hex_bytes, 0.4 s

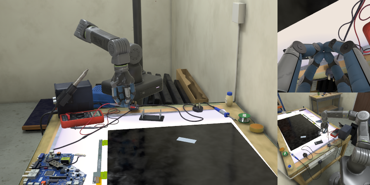R -78 521 1410, 6 100 -2, -41 5 91, 5, tips 0 -10 145, 10 -2 144, -2 11 145, -11 3 145. Camera 617, -1 32 95, 100 3 0

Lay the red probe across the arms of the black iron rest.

3F17978D88367C4694FF9800800800800800800800800800800800800
